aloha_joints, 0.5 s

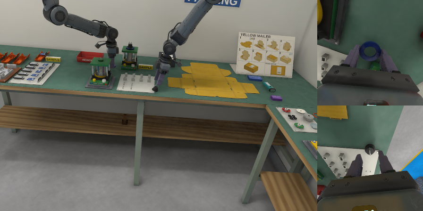R joints -12 68 -63 103 -16 -22 -16, 102 -335 868, 0 21 -98, -96 -26 -5, 45. L joints 6 -2 -45 67 -8 -72 -22, 329 -29 851, 0 0 -100, 96 26 0, 57. Torso joints 689. Base. Camera -1240 -282 1501, 86 -5 -51, 0 -100 9
[0.099, -0.039, -0.784, 1.170, -0.140, -1.264, -0.386, 0.60, -0.210, 1.187, -1.098, 1.802, -0.285, -0.382, -0.280, 0.48, 0.689, 0.000, 0.000, 0.000]

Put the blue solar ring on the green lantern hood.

[-0.069, 0.061, -0.787, 1.691, -0.119, -1.598, -0.286, 0.50, -0.210, 1.187, -1.099, 1.802, -0.284, -0.383, -0.280, 0.48, 0.689, 0.000, 0.000, 0.000]
